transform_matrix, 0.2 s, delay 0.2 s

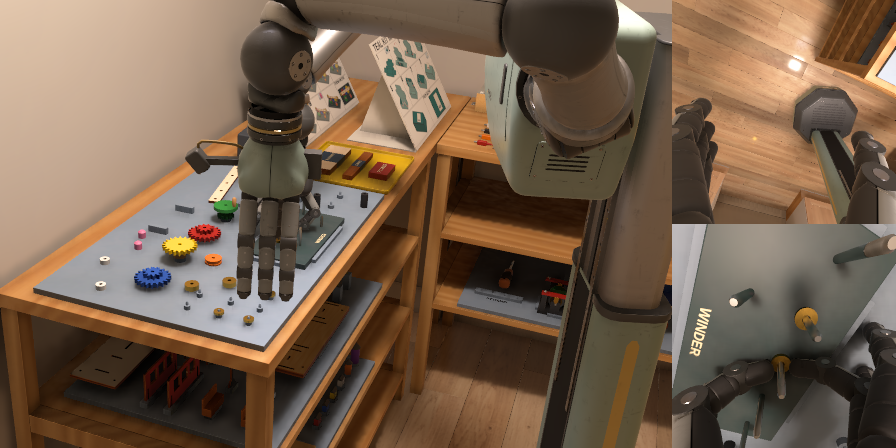R 464 -284 26, 4 1 -100, 98 20 4, 12, tips 0 -18 129, 23 79 145, 0 12 131, -23 79 145. L 447 392 327, 0 0 -100, 0 -100 0, 126, tips 0 76 145, 23 -74 147, 0 -74 147, -23 -74 147. Base. Camera 387 1302 806, -1 -90 -43, -100 -1 6
right matrix: -0.196 0.980 0.036 0.464 0.981 0.196 0.008 -0.284 0.001 0.037 -0.999 0.026; gripper: 0.012; thumb: 0.000 -0.018 0.129; index: 0.023 0.079 0.145; middle: 0.000 0.012 0.131; ring: -0.023 0.079 0.145
left matrix: 1.000 0.000 -0.002 0.447 0.000 -1.000 0.001 0.392 -0.002 -0.001 -1.000 0.327; gripper: 0.126; thumb: 0.000 0.076 0.145; index: 0.023 -0.074 0.147; middle: 0.000 -0.074 0.147; ring: -0.023 -0.074 0.147
base: 0.000 0.000 0.000

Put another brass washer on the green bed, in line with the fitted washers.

right matrix: -0.196 0.980 0.036 0.464 0.981 0.196 0.009 -0.284 0.002 0.037 -0.999 0.026; gripper: 0.029; thumb: 0.000 -0.024 0.129; index: 0.023 0.093 0.136; middle: 0.000 0.022 0.131; ring: -0.023 0.093 0.136
